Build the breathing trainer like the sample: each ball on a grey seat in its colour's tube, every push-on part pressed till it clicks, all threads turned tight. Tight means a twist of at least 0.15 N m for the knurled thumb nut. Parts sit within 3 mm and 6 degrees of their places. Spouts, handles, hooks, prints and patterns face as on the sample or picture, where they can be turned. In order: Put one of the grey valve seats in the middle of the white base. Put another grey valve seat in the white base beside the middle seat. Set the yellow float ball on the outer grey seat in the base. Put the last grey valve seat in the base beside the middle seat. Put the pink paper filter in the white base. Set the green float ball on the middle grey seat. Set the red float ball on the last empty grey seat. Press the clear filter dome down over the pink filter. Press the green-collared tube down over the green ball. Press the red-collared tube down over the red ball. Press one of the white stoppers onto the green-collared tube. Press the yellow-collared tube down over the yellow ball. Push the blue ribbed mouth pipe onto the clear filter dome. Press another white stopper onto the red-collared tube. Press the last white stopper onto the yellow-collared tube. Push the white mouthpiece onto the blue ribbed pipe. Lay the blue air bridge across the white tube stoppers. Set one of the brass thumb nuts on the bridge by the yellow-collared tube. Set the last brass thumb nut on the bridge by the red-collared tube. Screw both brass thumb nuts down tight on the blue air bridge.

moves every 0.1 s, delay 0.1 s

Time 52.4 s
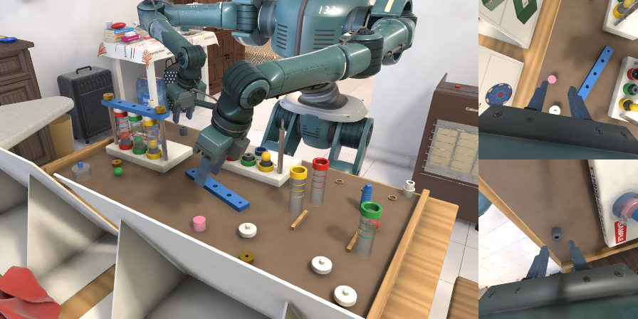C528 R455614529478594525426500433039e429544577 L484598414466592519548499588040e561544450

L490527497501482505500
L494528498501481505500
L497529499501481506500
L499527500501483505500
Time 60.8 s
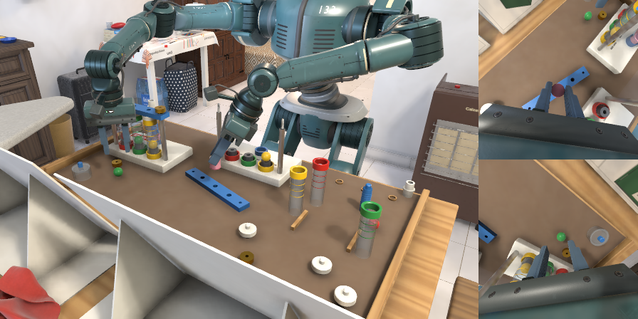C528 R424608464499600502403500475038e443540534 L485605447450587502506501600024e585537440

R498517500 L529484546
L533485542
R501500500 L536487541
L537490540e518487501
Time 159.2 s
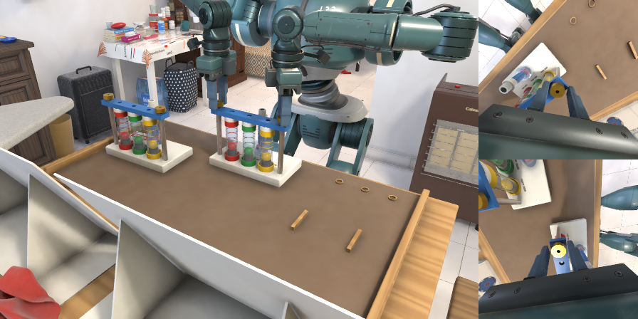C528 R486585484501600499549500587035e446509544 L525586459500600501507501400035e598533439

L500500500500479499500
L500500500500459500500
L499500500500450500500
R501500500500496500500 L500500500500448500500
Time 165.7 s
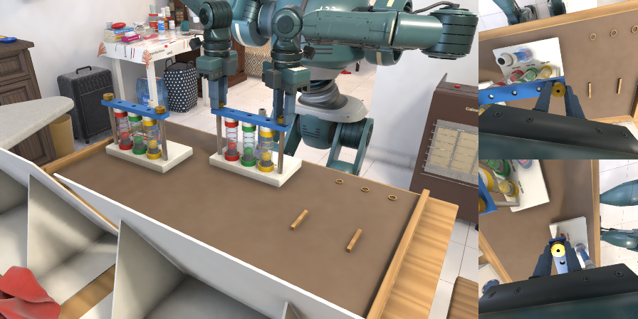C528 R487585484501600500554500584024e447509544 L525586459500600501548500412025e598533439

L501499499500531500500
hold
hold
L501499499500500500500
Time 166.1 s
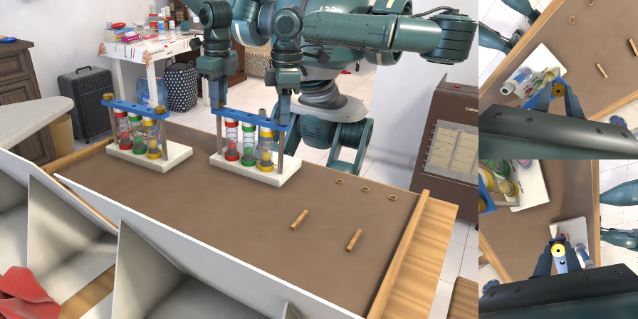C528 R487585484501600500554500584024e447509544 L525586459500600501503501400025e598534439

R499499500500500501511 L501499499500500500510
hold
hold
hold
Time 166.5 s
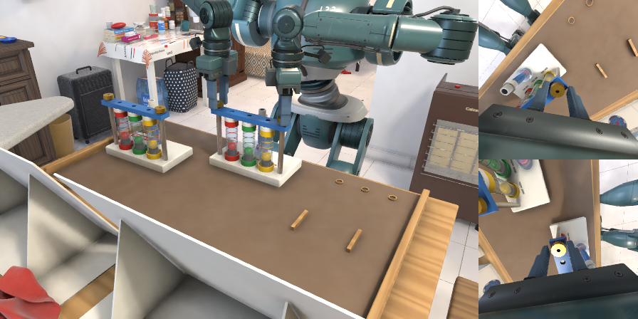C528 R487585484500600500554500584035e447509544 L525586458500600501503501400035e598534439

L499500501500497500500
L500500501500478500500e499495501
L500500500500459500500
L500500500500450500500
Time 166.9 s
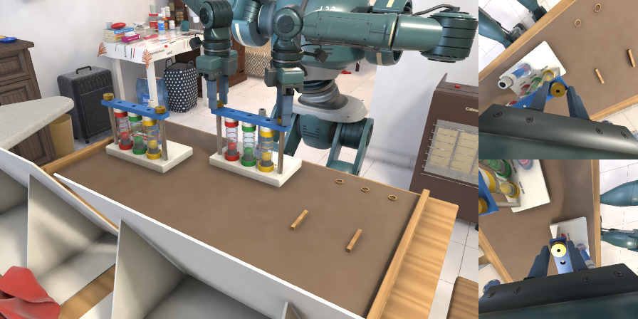C528 R487585484500600500554500584035e447509544 L525586459500600501525500403035e598533439

R500500500500496500500 L500500500500448500500
R500500500500478500500 L500500500500448500500e500493501
R500500500500459500500 L500500500500448500500
R500500500500450500500 L500500500500448500500
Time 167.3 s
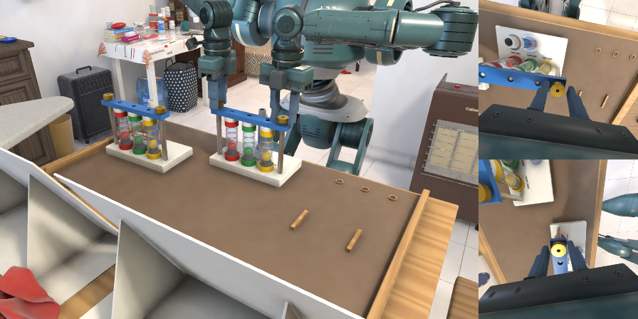C528 R487585484500600500534500594035e446510544 L525586459500600500586500449035e598531439

R500500500500448500500 L500500500500448500500
R500500500500448500500 L500500500500448500500
R500500500500448500500 L500500500500448500500e499492502
R500500500501448500500 L500500500500448500500
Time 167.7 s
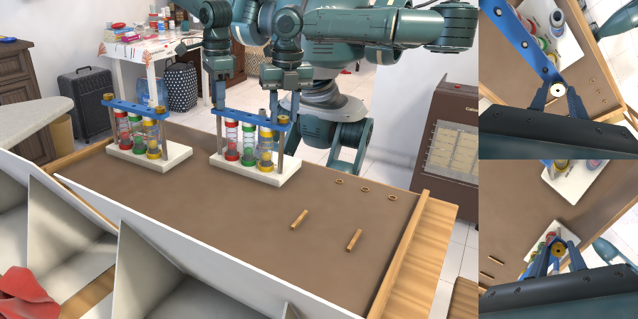C528 R486585484500600499467501594035e444515544 L525586459501600500599499515035e598530440

R500500500500448501500 L500500500500448500500
R500500500500448501500e497507500 L500500500500448500500
R500500500500447500500 L500500500500448500500
R500500500500447500500 L500500500500448500500
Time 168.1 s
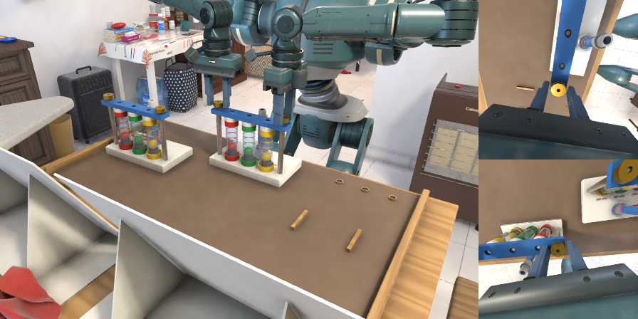C528 R487585484500600500406500534035e442519543 L525586459501600500552499586035e598527440

R500500500500448500500e498506499 L499500500500448500500e500490503
R501500500500448500500 L500500500500448500500
R500500500500448501500 L500499500500448501500
R500500500500448501500 L500500500500448500500
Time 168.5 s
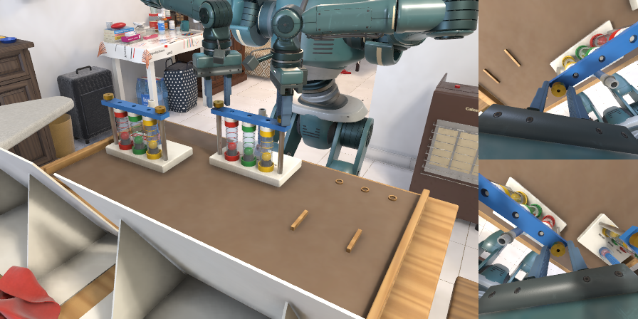C528 R487585484501600499410500457035e441522543 L525586459501600501476499597035e598523441

R500500500501448500500 L500500500500448500500
R500500501501448500500e499505499 L500500500500448500500
R500500500500448500500 L500500500500452500465
R500500500500448500500 L500499500500470500500
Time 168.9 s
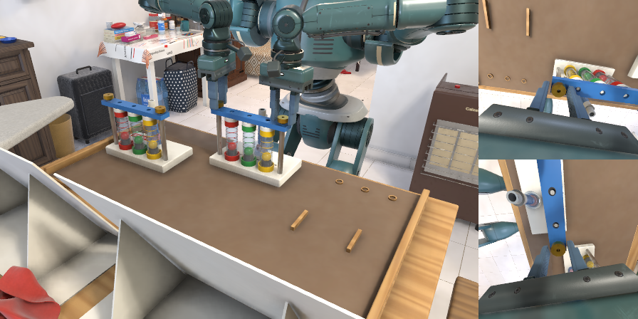C528 R487585484500600500466500406035e440525543 L525586458500600501415500552035e598521442

R500501500500448500500 L500500500500489500500
R500500500500448500500e499504500
R500500500500447501500
R500500500500447501500
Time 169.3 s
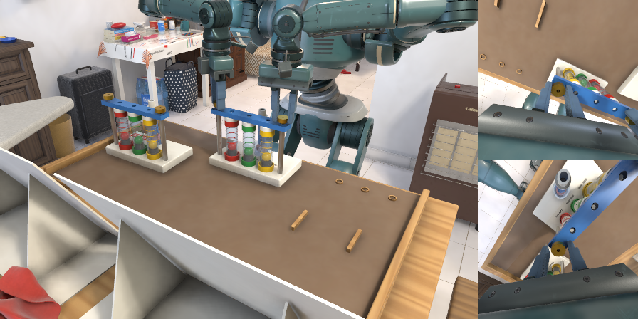C528 R487585484501600499543499410035e439528542 L525586459500600501407500536025e598520442

R500500500501452500500
R500500500500470500500
R500500500500489500500
hold
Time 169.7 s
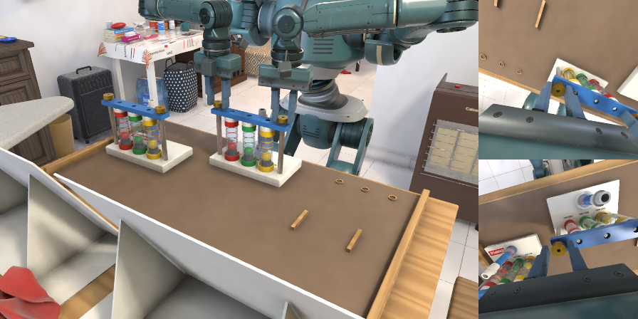C528 R486585484500600499585499447035e439531542 L525586459500600501407500536025e598520442

R501500499500500500465
hold
R500500500
hold
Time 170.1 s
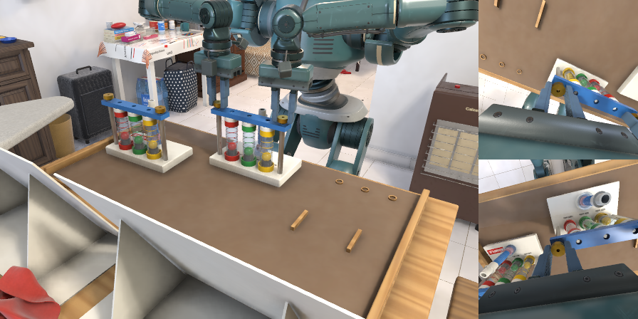C528 R487585484500600499585499447025e439531542 L525586459500600501407500536025e598520442

hold
hold
R500500500500522500500e501496500
R500500500500544500500
R500500500500552500500
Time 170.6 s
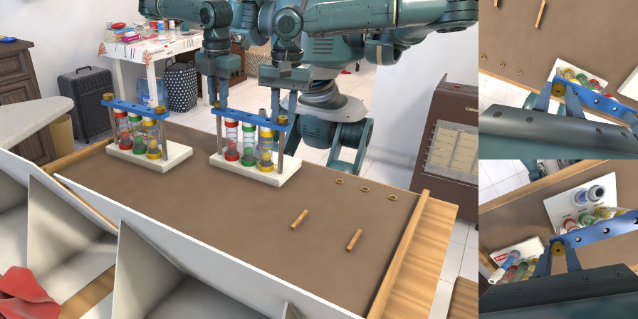C528 R487585484500600499571499430024e439530542 L525586459500600501407500536025e598520442

R500500500500552500500e501493501
R500500500500552500500
R500500500500552500500 L501500500500504500500
R500500500499552499500e501493502 L501500500500522499500
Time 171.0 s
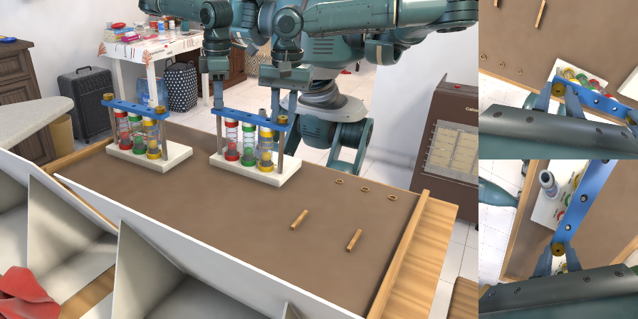C528 R487585484500600500501500400024e440527542 L525586459500600501407500537025e598520442

R500500500499553500500 L501500500500541499500
R500500500499553500500 L501500500500550500500e500504499
R500500500499552500500 L501500500500552500500
R500500500499552500500e502491502 L501500500499553500500
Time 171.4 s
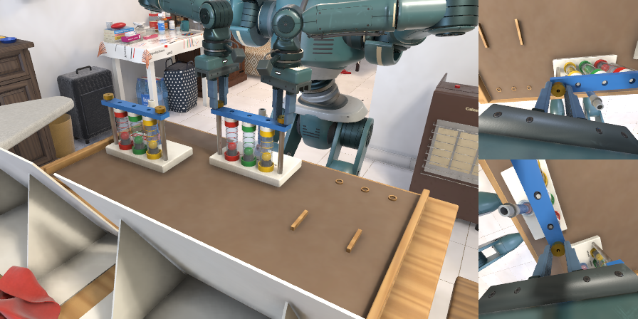C528 R487585484500600500429500429024e440525543 L525586459500600501444499583025e598522442

R500500500499552500500 L501500500499553500500
R500499500499552500500 L501500500500552500500
R500499500499553500500 L501500500500552500500
R500499500499553500500e503490501 L501500500499553500500e499504499
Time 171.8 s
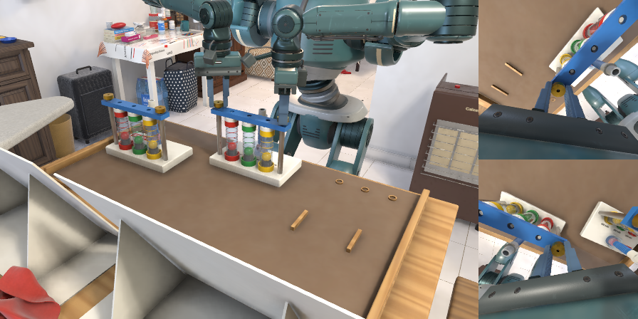C528 R487585484500600500401500490024e441521543 L525586459500600501510499600025e598525441

R499499500499552500500 L501500500499553500500
R499499500499552500500 L501500499500552500500
R499499500500552500500 L501500499500552500500
R499499500500553500500e504489501 L501500499499553500500e500503500
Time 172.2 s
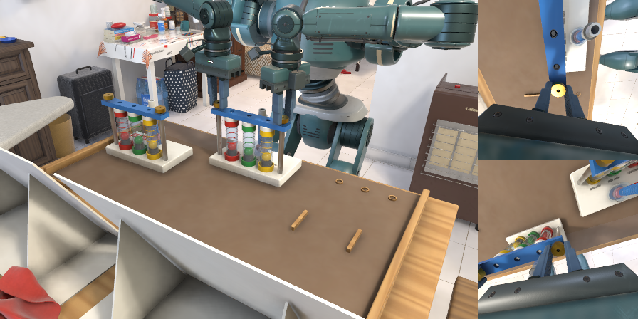C528 R487585484500600500423500564024e442518543 L525586459500600501577499564025e598528440

R499499500499553500500 L501500499499553500500
R499499500499552500500 L501500499499552500500
R499499500499552500500 L501500499500552500500
R499499500499553500500e506487502 L501500499500553500500
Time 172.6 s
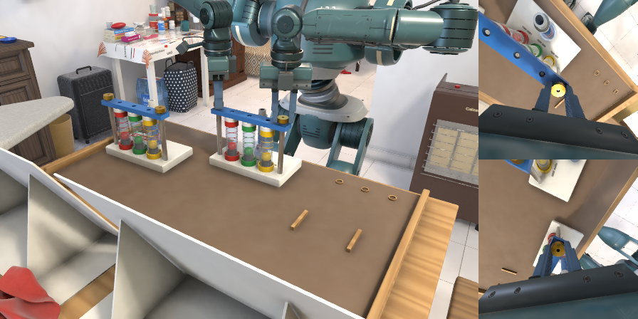C528 R487585484500600500500500600024e444514543 L525586459500600501598500481025e598530440

R499499500499549500500 L501500499500553500500
R499499500499530500500 L501500499500552500500e499502500
R499499500499511500500 L501500499500552500500
L501500499500552500500
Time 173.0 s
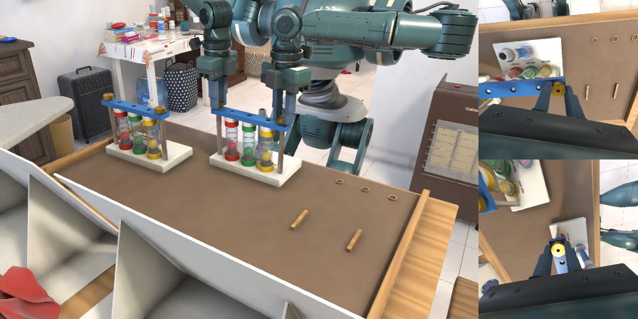C528 R487585484501600500554500584024e446510544 L525586459501600501556500417025e597532439

L501500499500549500500
L501500499500531500500
hold
hold
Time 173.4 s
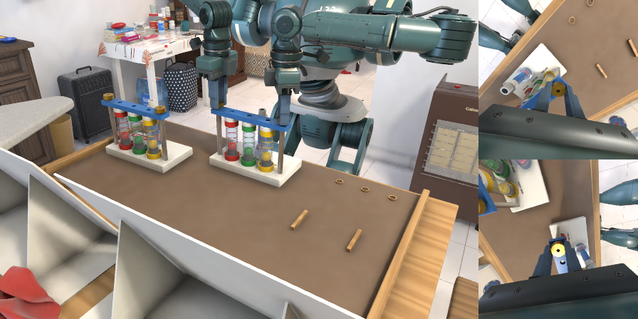C528 R487585484501600500555500584024e446509544 L525586459501600501502501400025e597534439

L501499499500500500500
R499499500500499500511 L501499499500500500510
hold
L500500500
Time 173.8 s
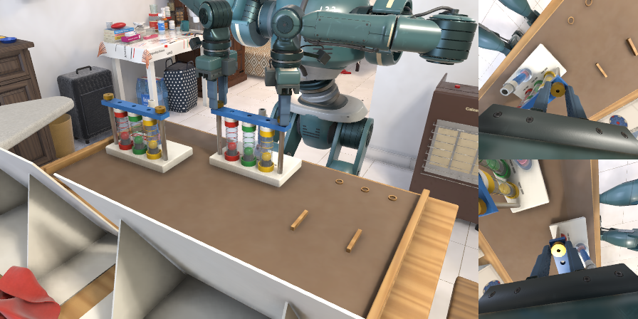C528 R486585484501600500555500584029e446509544 L525586459501600500502500400029e597534439

hold
L500500501500496500500
L500500500500478500500e500494501
L500500500500459500500
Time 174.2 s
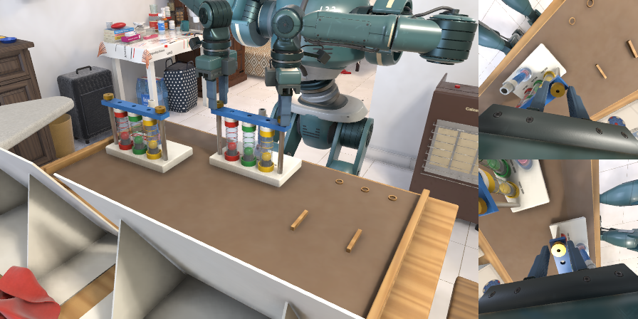C528 R486585484501600500554500584035e446510544 L525586459501600500509500400035e598534439

L500500500500450500500
R500500500500497500500 L500499500500448500500
R500500500500479500500 L500499500500448500500
R500500500500458501500 L500500500500448500500
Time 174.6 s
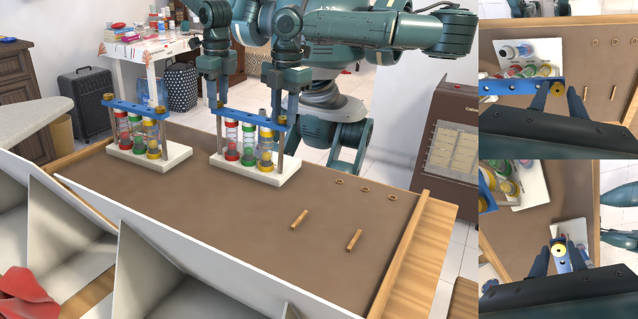C528 R487585484501600500549500587035e446510544 L525586459501600501574500433035e598532439

R500500500500449501500 L499501500500448500500e500493501
R500500500500448500500 L499500500500448500500
R500501501500448500500 L500499500500448500500
R500501500500448500500 L500500501500448500500
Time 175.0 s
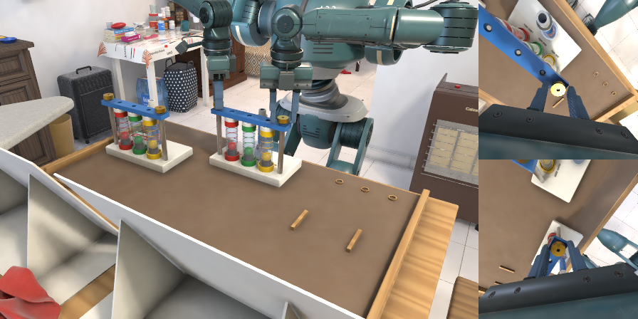C528 R486585484500600499476501597035e444514544 L525586458501600501600499504035e598530440

R500500500501448501500 L500500500500448500500
R500500500500448501500e498506499 L500500500500448500500e501492502
R500500500500448500500 L500500500499448500500
R500500500500447500500 L500500501499448500500
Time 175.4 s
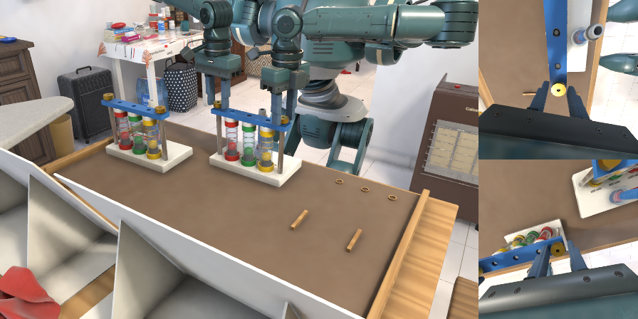C528 R487585484500600499414500552035e442518543 L525586458501600501567499574035e598528440

R500500500500447500500 L500500500500448500500
R501500500501448500500 L500500500500448500500
R500500500501448500500e499505499 L500500500500448500500e501492502
R500500500500448500500 L500500500500448501500
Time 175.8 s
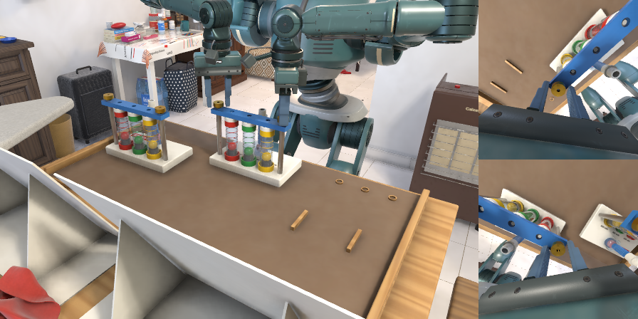C528 R487585484500600500403500476035e441522543 L525586459501600500496500600035e598525441

R500500500499448500500 L500499500500448501500
R500500500500447501500 L500500500500448500500
R500500500500447501500 L500500500500448500500e499491503
R500500500500448500500 L500500500500452500465
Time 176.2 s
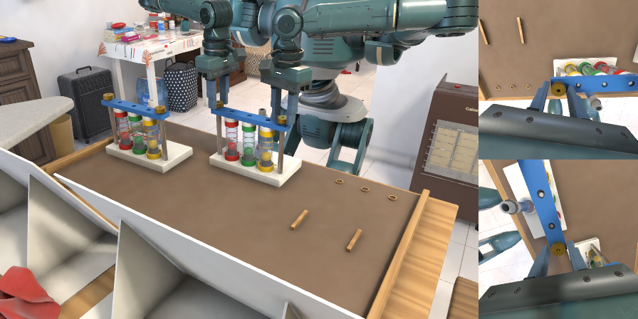C528 R487585484500600499449500414035e440525543 L525586459500600500426500568035e598522442

R500500500501448500500e499504499 L500500500500470500500
R500500500501448500500 L500500500500489500500
R500500500500448500500
R500500500500448500500
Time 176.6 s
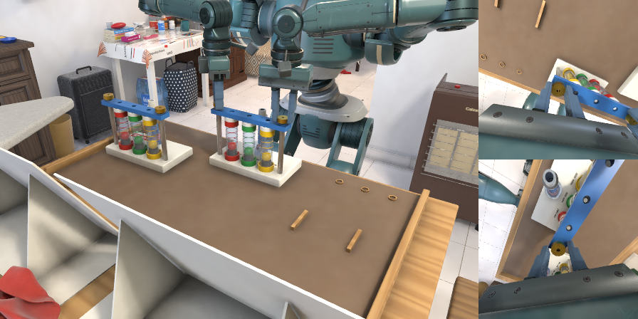C528 R487585484501600500525500403035e440527542 L525586459500600500407500536025e598520442

R500500500500447501500
R500500500500451501500e500503499
R500501500500470500500
R500500500500489500500
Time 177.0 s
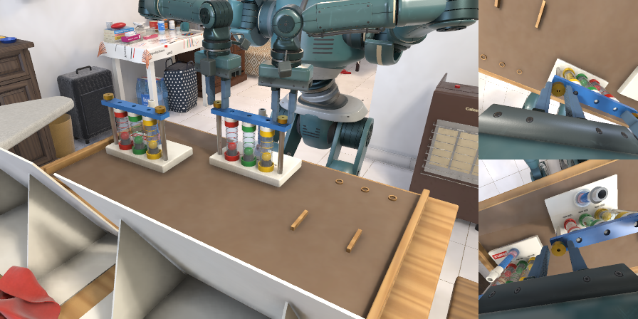C528 R486585484500600499583500444035e439530542 L525586459500600500407500536024e598520442

hold
R501500500500500500465
hold
R500500500
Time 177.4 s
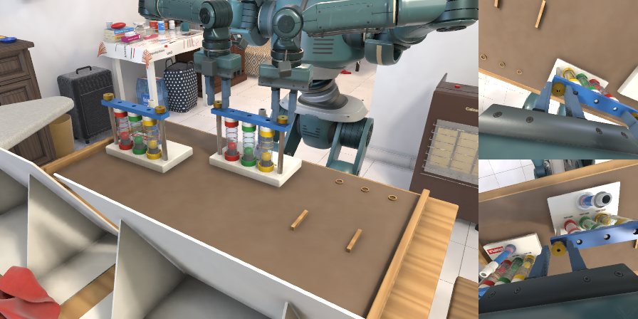C528 R487585484500600499585499448029e439530542 L525586459500600500407500537024e598520442

hold
hold
hold
R500500500500522500500
R500500500500544500500
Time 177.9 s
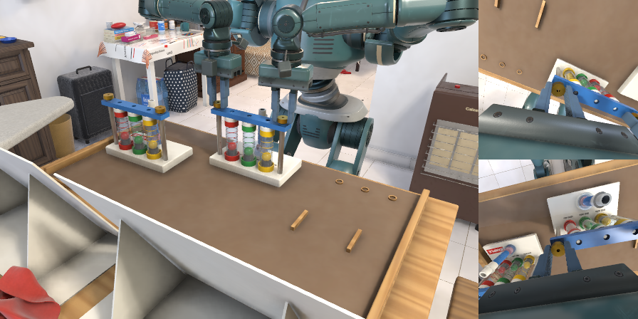C528 R487585484500600499583499445024e439530542 L525586459500600500407500537024e598520442

R499500500500552500500e502492500
R499500500500552500500
R499500500500552499500
R499500500500553499500 L500500499500504500500
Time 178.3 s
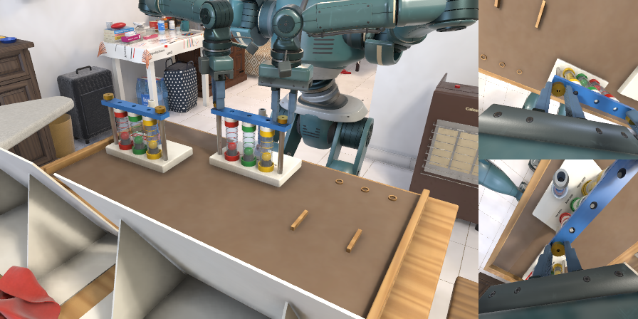C528 R487585484500600500531500405024e440528542 L525586459500600500407500537024e598520442

R499500500500553500500e501492502 L501500499500522500500
R499499500499552500500 L501500500500541500500
R499499500499552500500 L501500500500550500500
R499499500499553500500 L501500500500552500500
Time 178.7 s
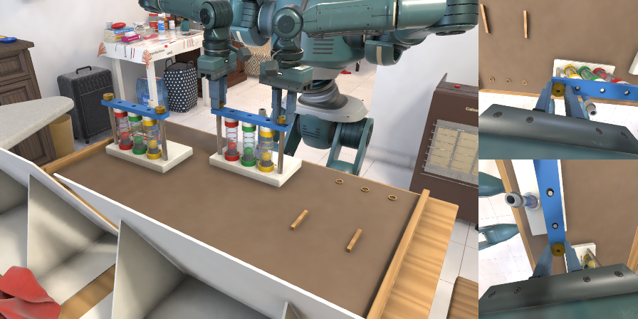C528 R487585484500600500446500416024e440525542 L525586459500600501429500571024e598521442

R499499500499553500500e502491502 L501500500500552500500e500505499
R499499500499552500500 L501500500500553500500
R499499500499552500500 L501500500500553500500
R499499500499553500500 L501500500500553500500
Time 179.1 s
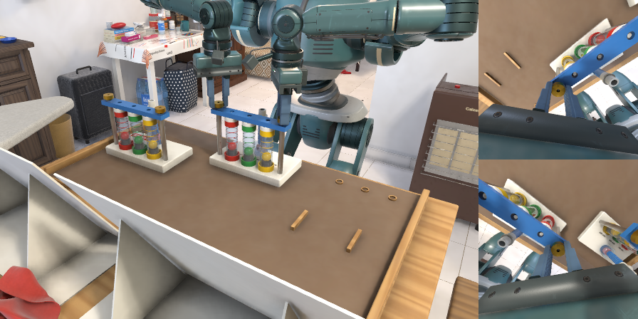C528 R487585484500600500402500479024e441522543 L525586459500600501500499600024e598524441

R499499500499553500500e503489502 L501500500500553500500e500504499
R500499500500552500500 L501500499499553500500
R500499500500552500500 L501500499499552500500
R500499500499552500500 L501500499499552499500
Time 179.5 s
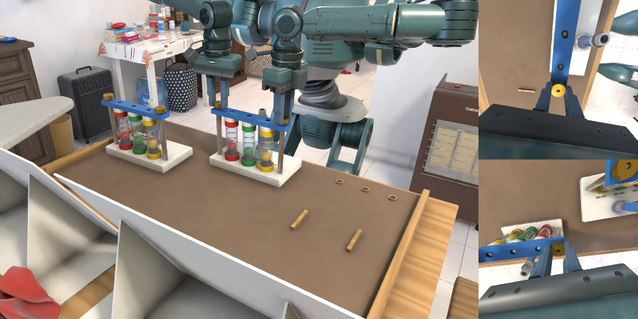C528 R487585484500600500416500555024e442519543 L525586459500600501571499571024e598527440

R500499500499552500500 L501500499499553500500
R500499500499552500500e504488502 L501500499500553500500e500503499
R500499500499553500500 L501500499500553500500
R500499500499553500500 L501500499499553500500
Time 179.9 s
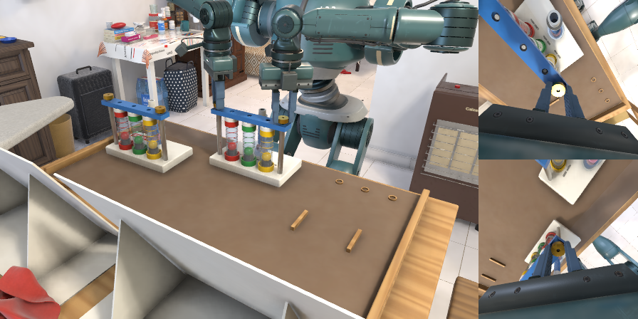C528 R487585484500600500480500598024e444515543 L525586459500600501600500500024e598530440

R500499500499552500500 L501500499499552500500
R500499500499548500500e506488502 L501500499500552500500
R500499500499531500500 L501500499500553500500
L501500499500553500500e499502500
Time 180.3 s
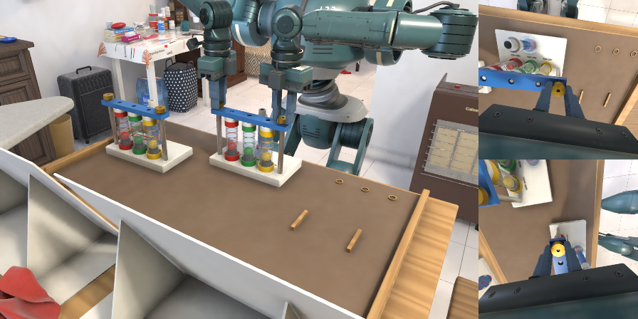C528 R487585484500600500550500587024e446511543 L525586459501600501571500429024e598532439

L501500499500553500500
R500499500499500500500 L501500499500549500500
L501500499500531500500
hold
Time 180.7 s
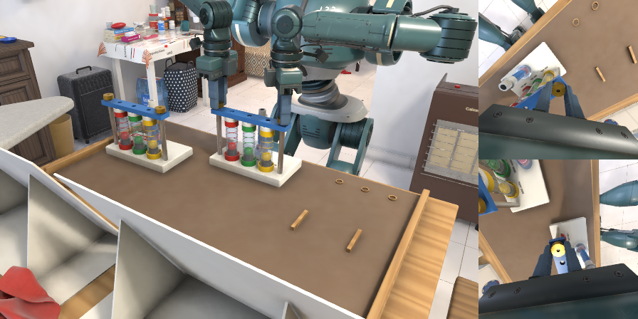C528 R487585484500600500554500584024e446510544 L525586459501600501506501400024e597534439

hold
hold
R500499500499499500511 L501500499500500500511
hold
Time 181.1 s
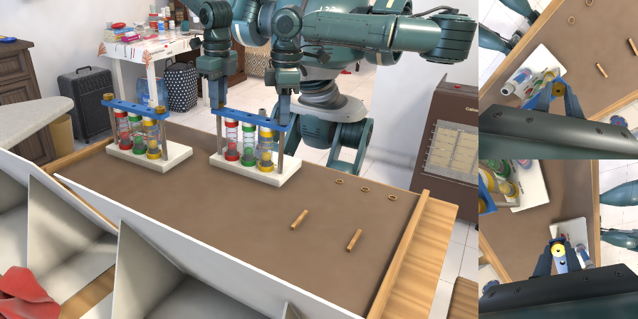C528 R487585484500600500554500584024e446510544 L525586459501600501502501400025e597534439

hold
L499500501
R500500500500500500500 L499500501500489500500
L500500500500468500500
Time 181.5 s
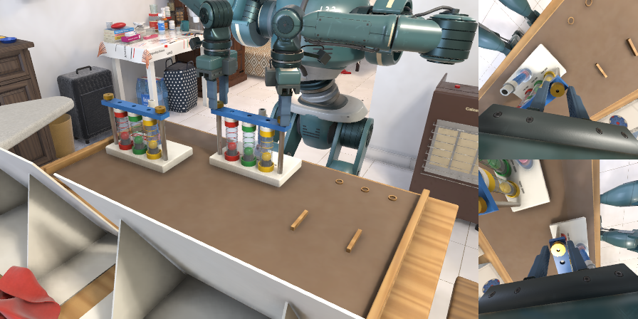C528 R487585484500600499553500585035e446510544 L525586459501600501504501400035e598534439

L500499500500453500500e501493501
L500500500500448500500
R500500500500488500500 L500500500500448500500
R500500500500468500500 L500500500500448500500
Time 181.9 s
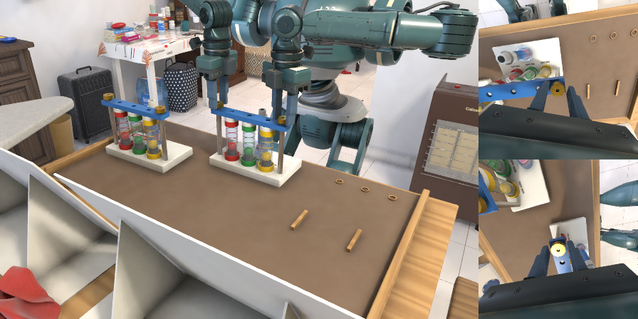C528 R487585484500600500552500586035e446510544 L525586459501600501567500425035e598532439

R500500500500453500500 L500500500500448500500
R500500500500448500500 L500500500500448500500e501493501
R500500500500448501500 L500500500500448500500
R500500500500448501500 L500500501500448500500
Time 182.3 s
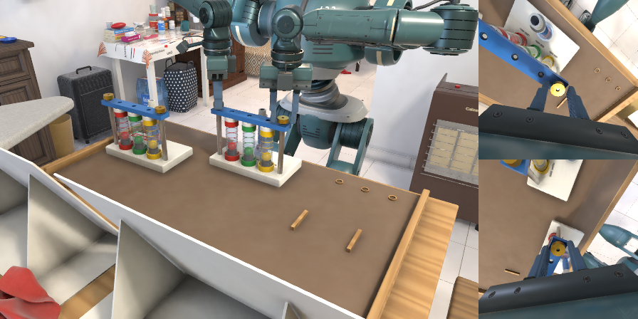C528 R487585484501600499485501599035e444514544 L525586458501600501600499494035e598531440

R500501500501448500500 L500500501500448500500
R499500500500448500500e498507499 L500499500500448500500
R499500500500447501500 L500500500500448500500e500491502
R500500500500447500500 L500500500500448500500
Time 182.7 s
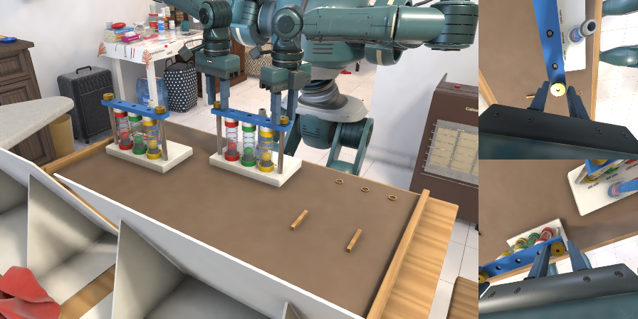C528 R486585484500600499420501559035e442518543 L525586459500600501575499566035e598529440

R501500500500448500500 L500500500500448500500
R500500500500448500500 L500500500500448500500
R500500500500448501500 L500500500500448500500
R500500500500448501500 L500500500500448500500e500493502
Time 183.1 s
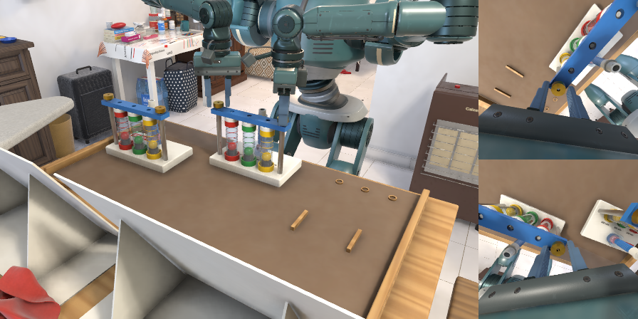C528 R487585484501600500400501494035e441522543 L525586459500600501516499599035e598526441

R500500500501448500500 L499500500500448500500
R500500500501448500500e499505499 L500499500500448500500
R500500500500448500500 L500500500500448500500
R500500500500447500500 L500500500500448500500e499490503
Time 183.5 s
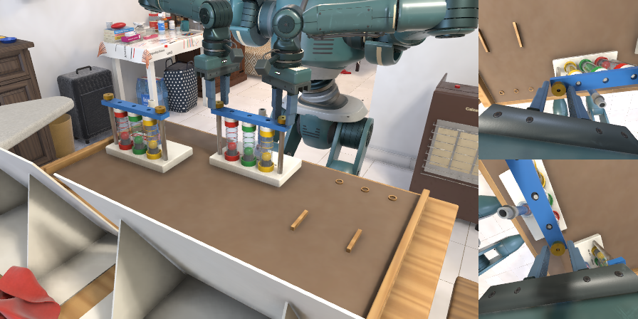C528 R487585484500600500441500419035e440525543 L525586459500600501434500575035e598523441

R500500500500447500500 L500500500500459500465
R500500500500448500500 L500499500500480500500
R500501500500448500500
R500500500500448501500e500503499
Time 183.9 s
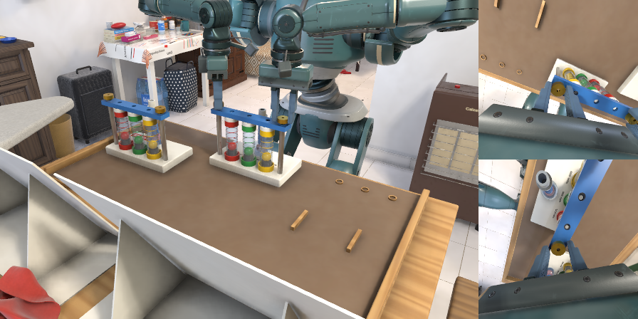C528 R487585484501600499516499401035e439528543 L525586459500600501407500536026e598520442

R500500500500448501500
R501500500500447500500
R500500500501459500500
R500500500501481500500
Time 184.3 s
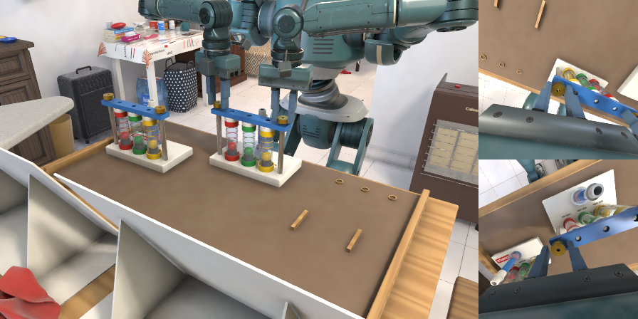C528 R487585484501600499580499440035e439530542 L525586459500600501407500537025e598520442

R500500500500495500500
R500500500
R500500500500501500465
hold
